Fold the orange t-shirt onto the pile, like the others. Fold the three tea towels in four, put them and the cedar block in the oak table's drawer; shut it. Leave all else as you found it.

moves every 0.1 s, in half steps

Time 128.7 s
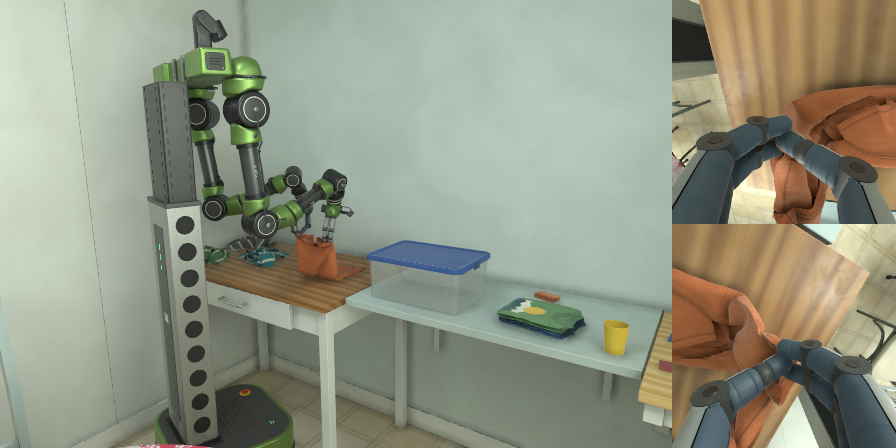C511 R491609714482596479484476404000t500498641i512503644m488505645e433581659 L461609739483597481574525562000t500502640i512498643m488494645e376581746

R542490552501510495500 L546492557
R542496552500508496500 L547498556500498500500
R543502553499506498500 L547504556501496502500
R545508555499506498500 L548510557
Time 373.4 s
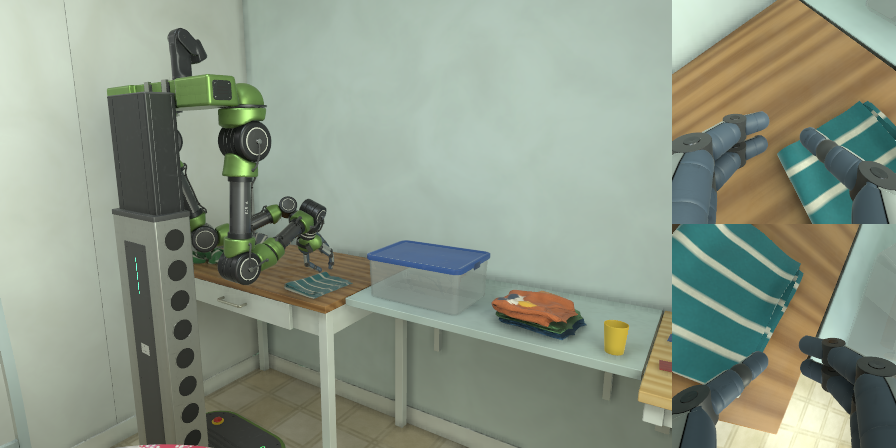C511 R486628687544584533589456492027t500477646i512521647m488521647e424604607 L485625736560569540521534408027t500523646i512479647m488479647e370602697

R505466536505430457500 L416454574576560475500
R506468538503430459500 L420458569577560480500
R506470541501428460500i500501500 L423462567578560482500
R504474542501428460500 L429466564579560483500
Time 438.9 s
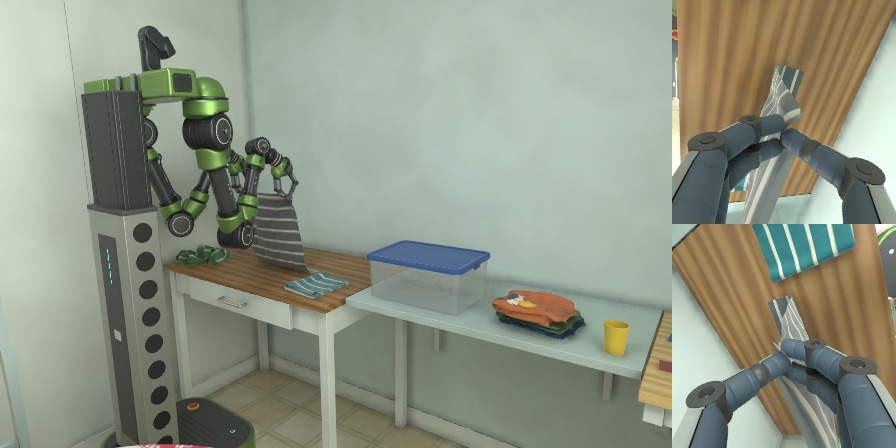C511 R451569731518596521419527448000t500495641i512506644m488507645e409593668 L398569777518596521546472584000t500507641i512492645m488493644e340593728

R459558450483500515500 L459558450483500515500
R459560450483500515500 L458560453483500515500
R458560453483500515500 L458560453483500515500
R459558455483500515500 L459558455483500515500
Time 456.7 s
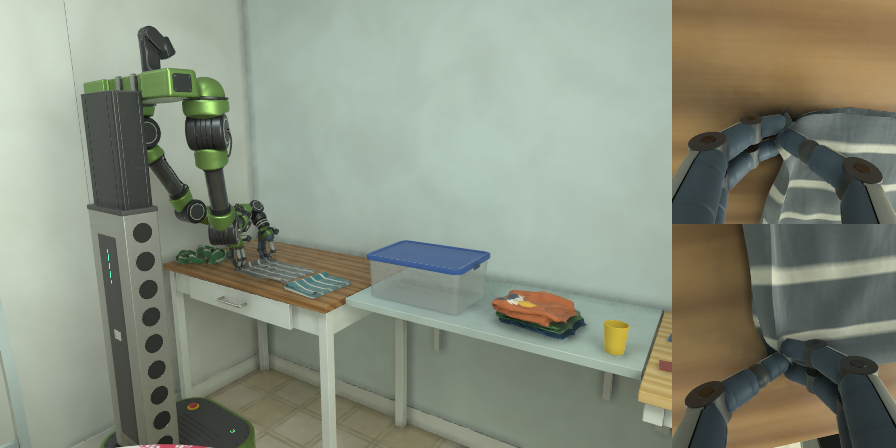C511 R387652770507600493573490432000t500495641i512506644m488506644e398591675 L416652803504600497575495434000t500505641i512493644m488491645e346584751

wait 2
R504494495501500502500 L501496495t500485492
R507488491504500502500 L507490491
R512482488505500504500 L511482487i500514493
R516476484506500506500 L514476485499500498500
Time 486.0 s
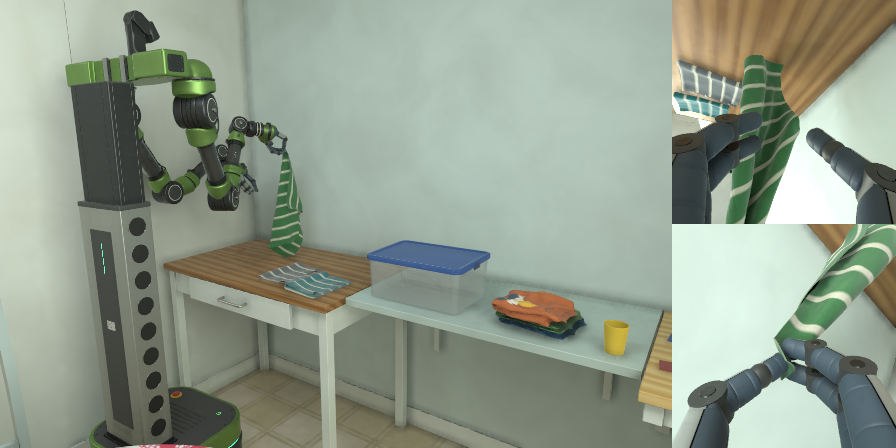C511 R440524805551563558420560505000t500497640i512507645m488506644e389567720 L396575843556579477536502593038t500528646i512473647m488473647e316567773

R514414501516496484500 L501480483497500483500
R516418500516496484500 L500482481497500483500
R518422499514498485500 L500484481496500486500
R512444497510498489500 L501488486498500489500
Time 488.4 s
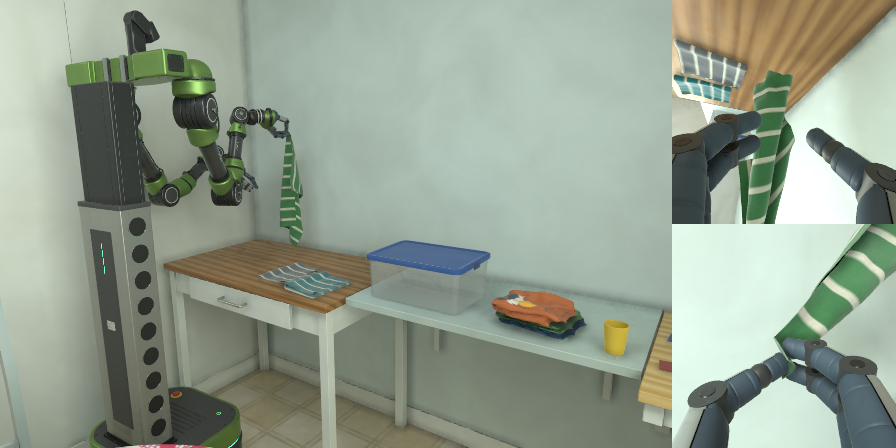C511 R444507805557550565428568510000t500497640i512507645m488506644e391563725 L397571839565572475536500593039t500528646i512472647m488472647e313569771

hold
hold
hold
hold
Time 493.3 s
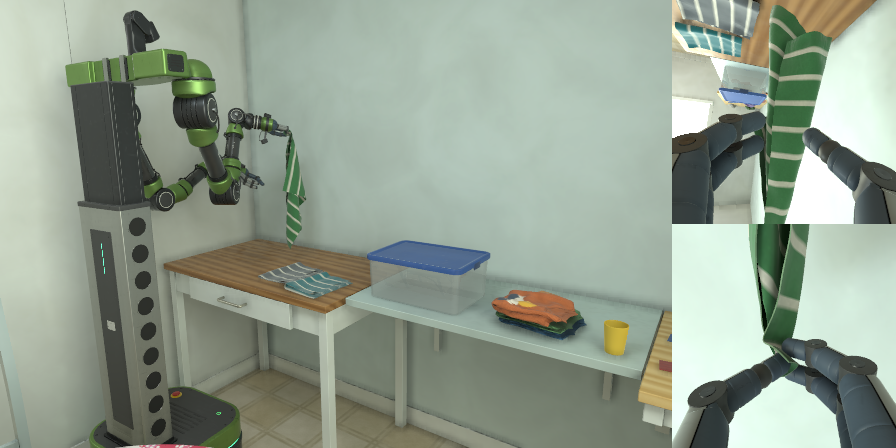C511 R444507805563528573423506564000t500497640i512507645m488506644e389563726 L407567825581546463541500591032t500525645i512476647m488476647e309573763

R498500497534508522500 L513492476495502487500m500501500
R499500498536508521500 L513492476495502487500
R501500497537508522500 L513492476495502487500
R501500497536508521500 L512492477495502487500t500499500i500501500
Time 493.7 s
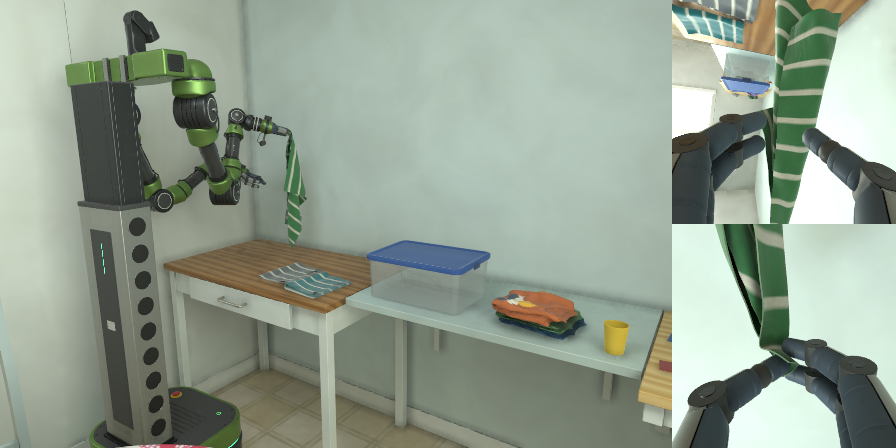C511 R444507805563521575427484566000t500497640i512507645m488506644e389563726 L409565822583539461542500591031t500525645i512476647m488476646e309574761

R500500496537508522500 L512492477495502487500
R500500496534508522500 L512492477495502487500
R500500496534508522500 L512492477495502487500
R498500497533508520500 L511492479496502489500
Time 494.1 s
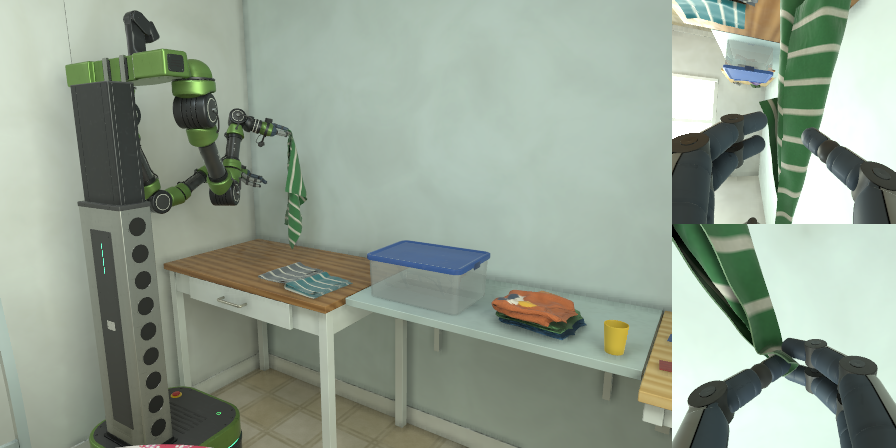C511 R444507805564514575433462564000t500497640i512507645m488506644e389563725 L411564818586532459543500590030t500524645i512477647m488477646e308575759

R498498497525506515500 L507494484496502493500
L504496491
hold
hold
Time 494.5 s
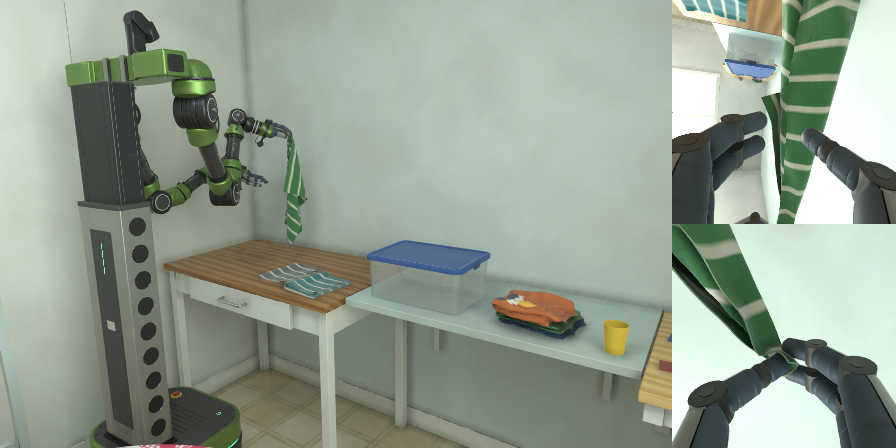C511 R444507805565511575437453562000t500497640i512507645m488506644e389563725 L412564817586529458544500590030t500524645i512477647m488477646e308575758

hold
hold
hold
hold
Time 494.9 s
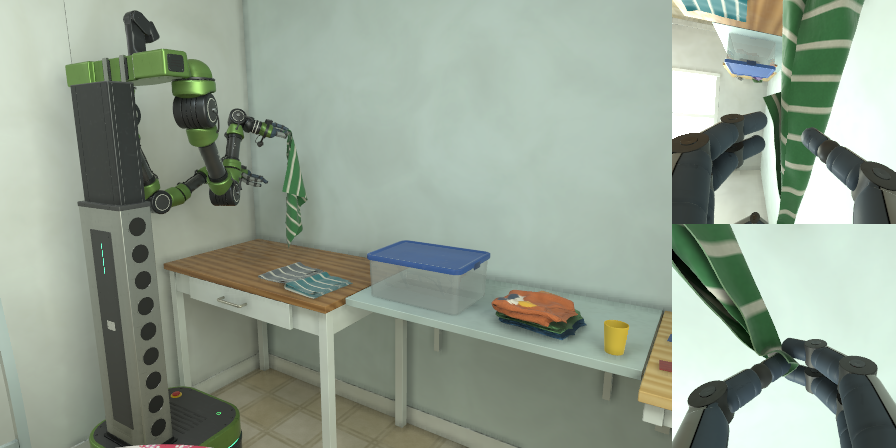C511 R444507805565511575437453562000t500497640i512507645m488506644e389563725 L412564817586529458544500590030t500524645i512477647m488477646e308575758

hold
R501500497
hold
hold
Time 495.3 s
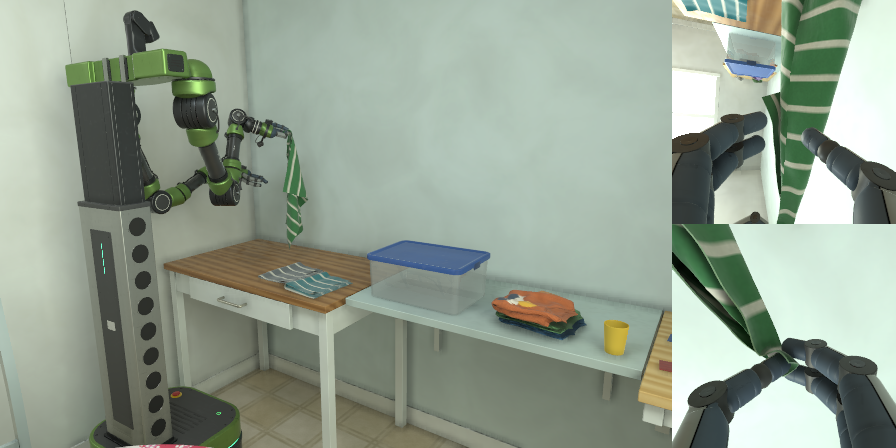C511 R444507805565511575437454562000t500497640i512507645m488506644e389563725 L412564817586529458544500590030t500524645i512477647m488477646e308575758

hold
hold
hold
hold
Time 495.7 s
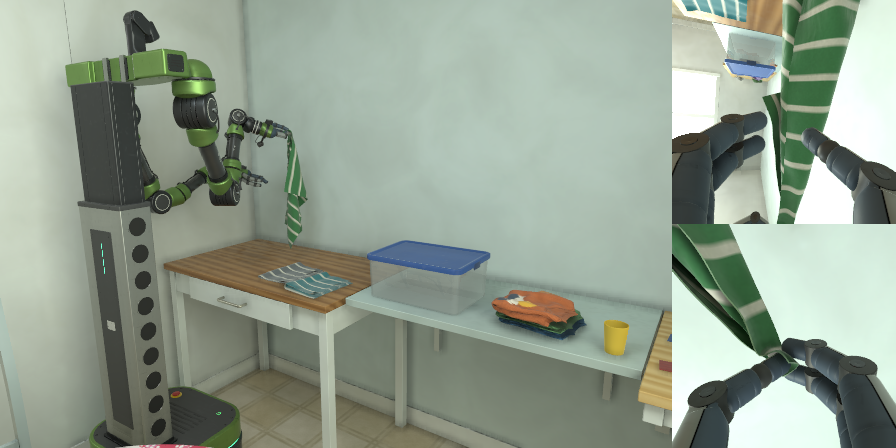C511 R444507805565511575437454562000t500497640i512507645m488506644e389563725 L412564817586529458544500590030t500524645i512477647m488477646e308575758

hold
hold
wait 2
R499498498511500507500
R497498499521502515500
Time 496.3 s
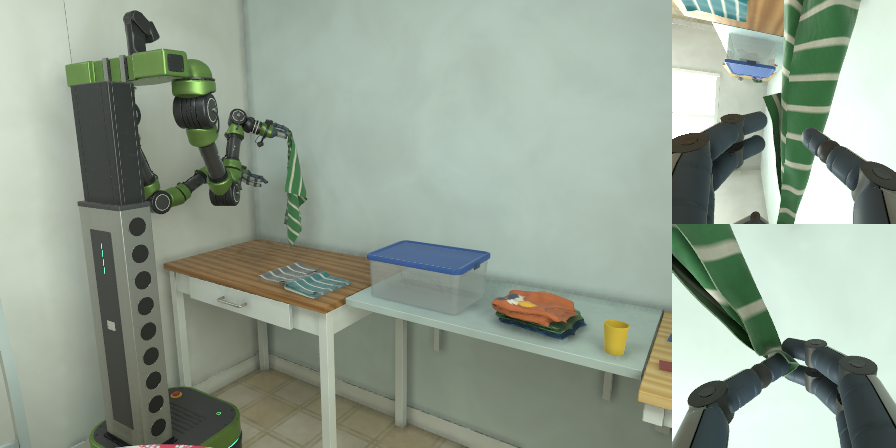C511 R444507805565511575437453561000t500497640i512507645m488506644e389563725 L412564817586529458544500590030t500524645i512477647m488477646e308575758

R496498498530502524500
R496500498533502527500
R496500498533502527500
R497500499533502527500
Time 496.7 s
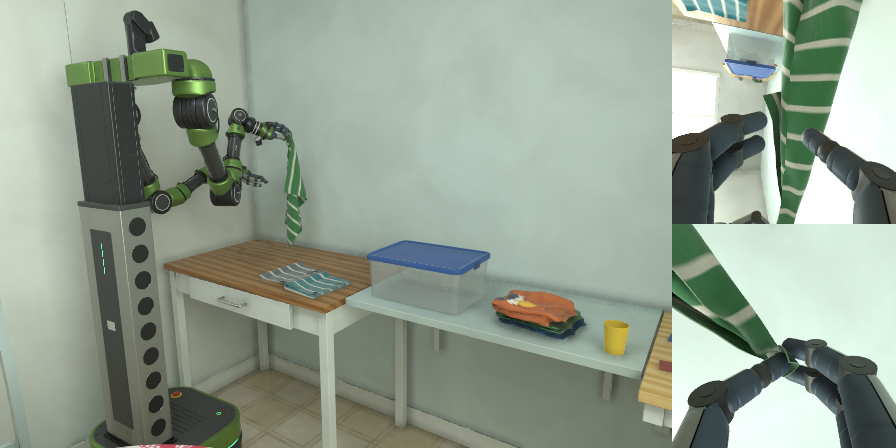C511 R444507805565506576446434552000t500497640i512507645m488506644e390563725 L412564817586529458544500590030t500524645i512477647m488477646e308575758

R497498499532502525500
R497498499532502525500
R497498499530502526500
R497500499528502527500
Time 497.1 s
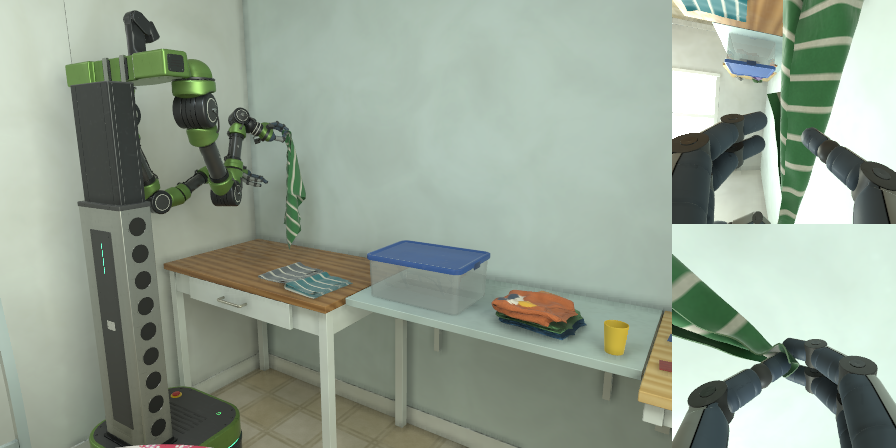C511 R443507806565502576457419540000t500497640i512507645m488506644e391564724 L412564817586529458544500590030t500524645i512477647m488477646e308575758

R497498499526500529500
R497498499525500527500
R495498499525500527500
R496498500525500527500
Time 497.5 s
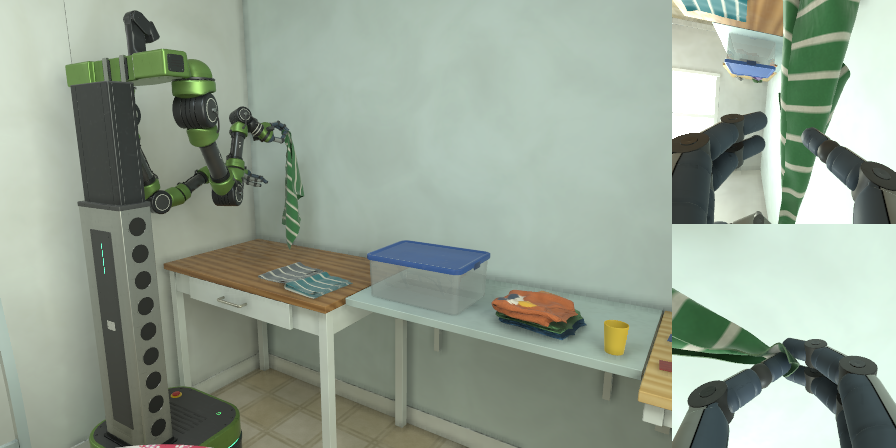C511 R443507806565501576471408527000t500497640i512507645m488505644e392563724 L412564817586529458544500590030t500524645i512477647m488477646e308575758

R496498500525500527500
R497500499525500527500
R497500499525500527500
R496500498523500526500
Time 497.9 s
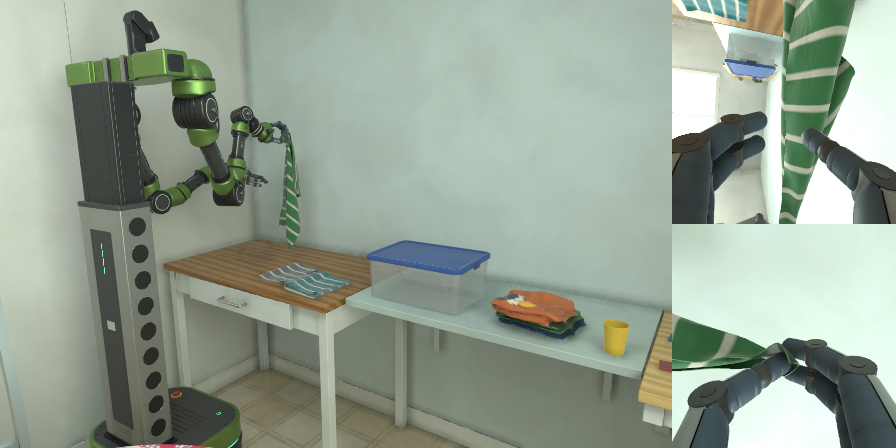C511 R442507807566500575485402513000t500497640i512507645m488505644e393564724 L412564817586529458544500590030t500524645i512477647m488477646e308575758

R496498498516500519500
hold
R499498498504500502500
R499498498
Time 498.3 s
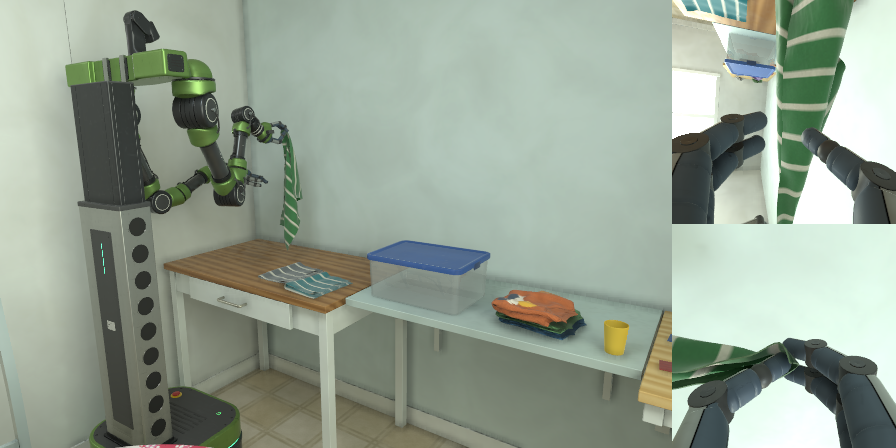C511 R442507807566501575493400506000t500497640i512507645m488505644e394564724 L412564817586529458544500590030t500524645i512477647m488477646e308575758

hold
hold
hold
hold
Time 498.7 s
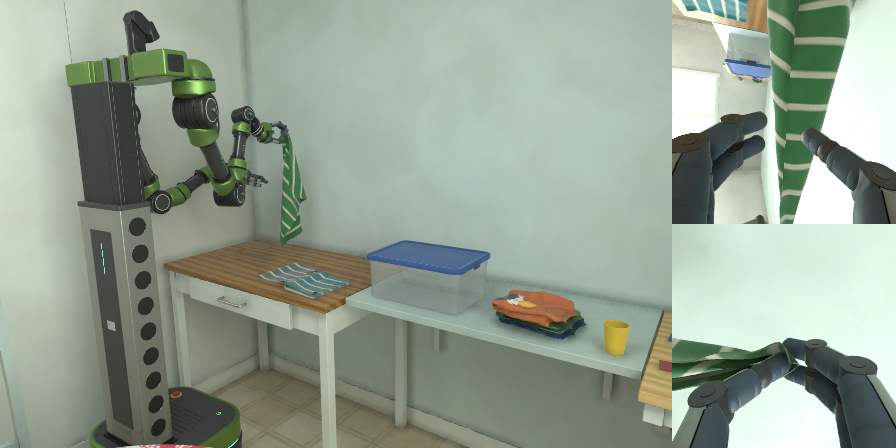C511 R442507807566500576493400506000t500497640i512507645m488505644e394564723 L412564817586529458544500590030t500524645i512477647m488477646e308575758

hold
hold
hold
hold
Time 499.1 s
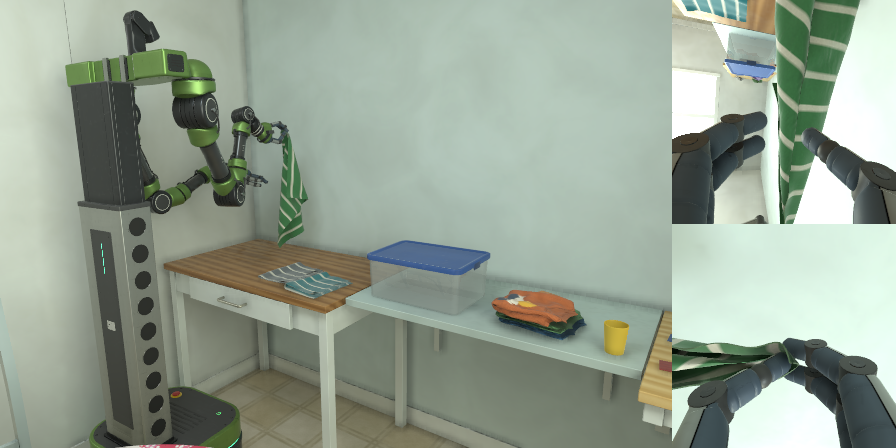C511 R442507807566500576493400506000t500497640i512507645m488505644e394564723 L412564817586529458544500590030t500524645i512477647m488477646e308575758

hold
hold
hold
hold
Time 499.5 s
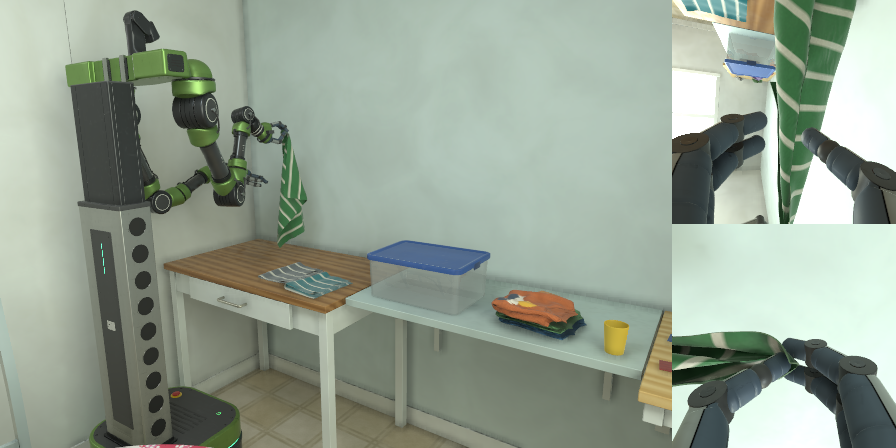C511 R442507807566500576493400506000t500497640i512507645m488505644e394564723 L412564817586529458544500590030t500524645i512477647m488477646e308575758

hold
hold
hold
hold
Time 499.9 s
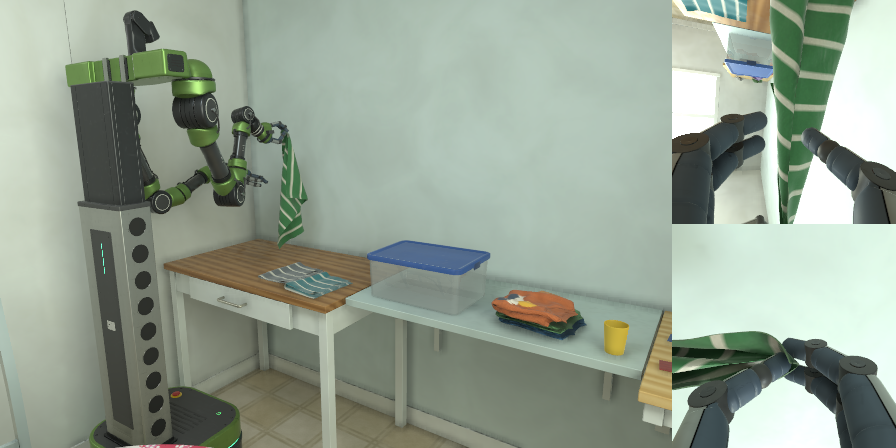C511 R442507807566500576493400506000t500497640i512507645m488505644e394564723 L412564817586529458544500590030t500524645i512477647m488477646e308575758

hold
hold
hold
hold
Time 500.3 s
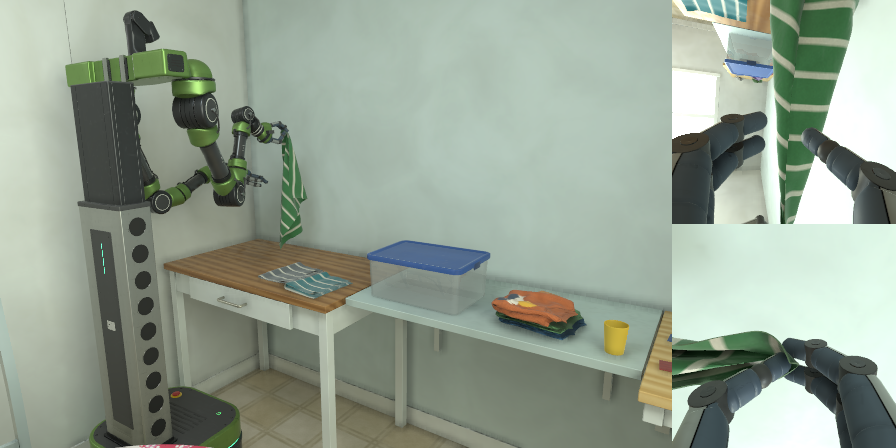C511 R442507807566500576493400506000t500497640i512507645m488505644e394564723 L412564817586529458544500590030t500524645i512477647m488477646e308575758

hold
hold
hold
hold
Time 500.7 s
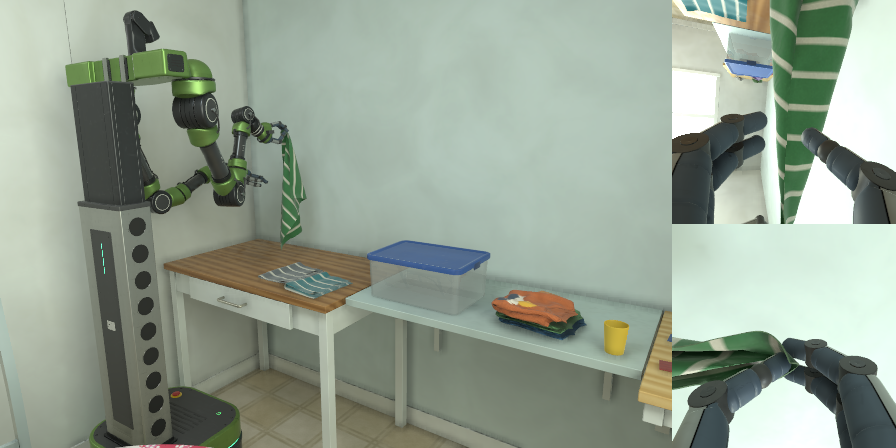C511 R442507807566500576493400506000t500497640i512507645m488505644e394564723 L412564817586529458544500590030t500524645i512477647m488477646e308575758

hold
hold
hold
hold
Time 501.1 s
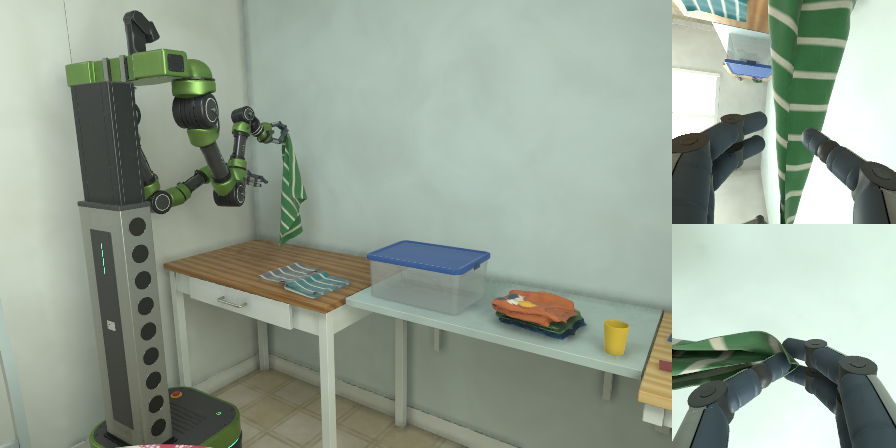C511 R442507807566500576493400506000t500497640i512507645m488505644e394564723 L412564817586529458544500590030t500524645i512477647m488477646e308575758

hold
hold
hold
hold
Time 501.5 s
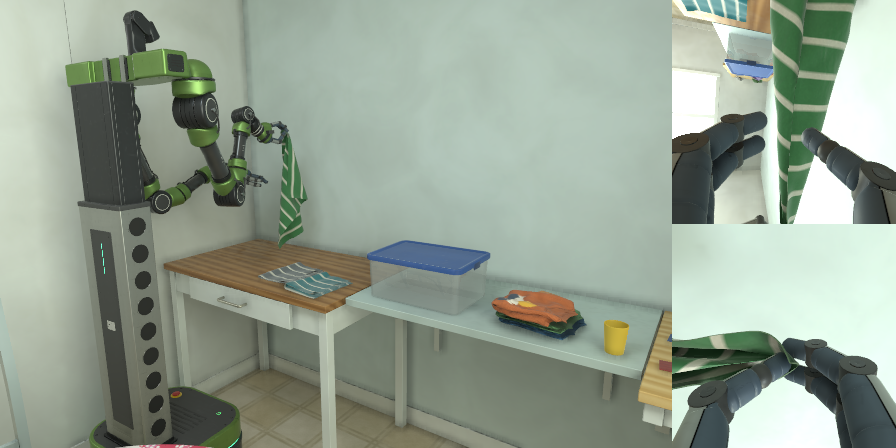C511 R442507807566500576493400506000t500497640i512507645m488505644e394564723 L412564817586529458544500590030t500524645i512477647m488477646e308575758

hold
hold
hold
hold
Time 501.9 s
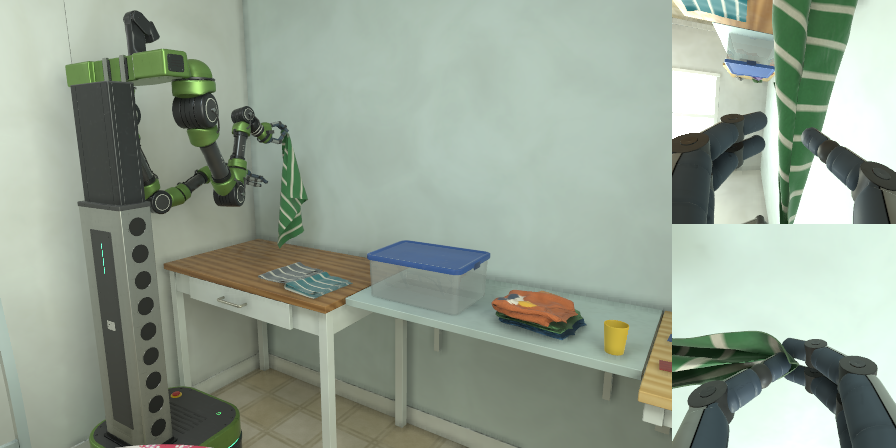C511 R442507807566500576493400506000t500497640i512507645m488505644e394564723 L412564817586529458544500590030t500524645i512477647m488477646e308575758

R500498496510500513500
R500498496519500524500
R500498496525500534500
R501498497526500536500
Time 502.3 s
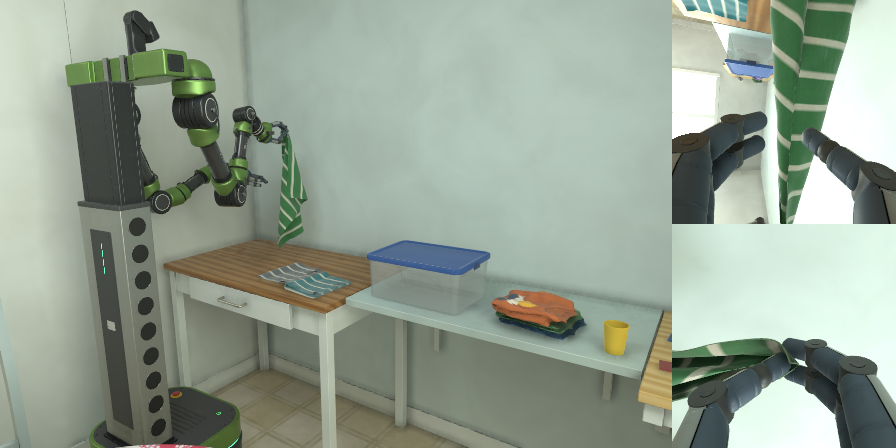C511 R442507807566501576506400497000t500497640i512507645m488505644e395564723 L412564817586529458544500590030t500524645i512477647m488477646e308575758

R501498497527500537500
R501498497529502536500
R500498496529502536500
R500498496528500535500
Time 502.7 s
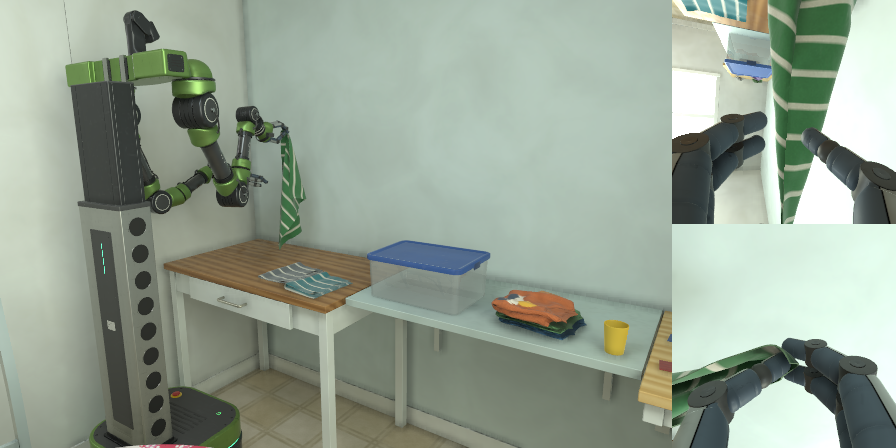C511 R442507807566503575526405481000t500497640i512507645m488505644e397564722 L412564817586529458544500590030t500524645i512477647m488477646e308575758

R501496495525500534500
R500498496521502534500
R501498495519504535500
R501498497516504535500
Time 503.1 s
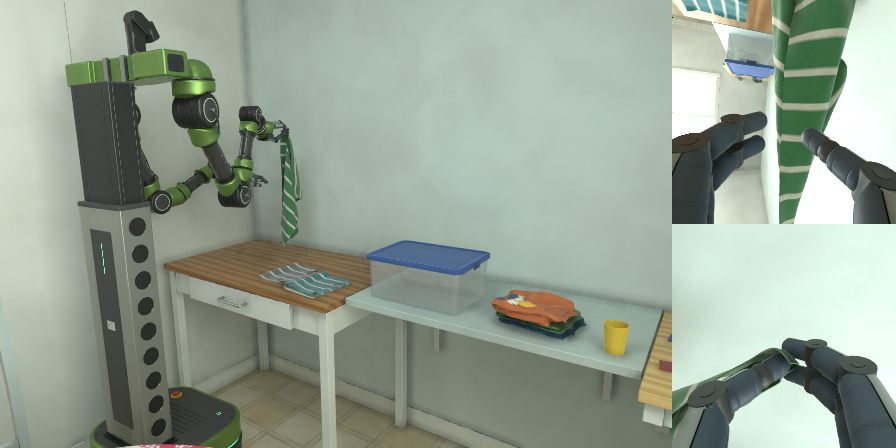C511 R443507806566507575544415469000t500497640i512507645m488505644e399564721 L412564817586529458544500590030t500524645i512477647m488477646e308575758

R501496497518504534500
R501496497518504534500
R500496496518504534500
R500498496518502534500
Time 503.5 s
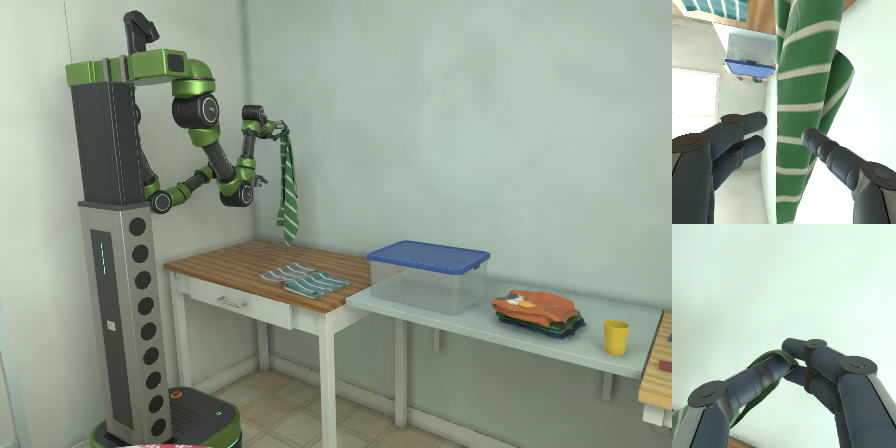C511 R443507806566512574558429460000t500497640i512507645m488504644e401564721 L412564817586529458544500590030t500524645i512477647m488477646e308575758

R501498495515502533500
R501498495515504533500
R501496495516506535500
R501496497514508536500
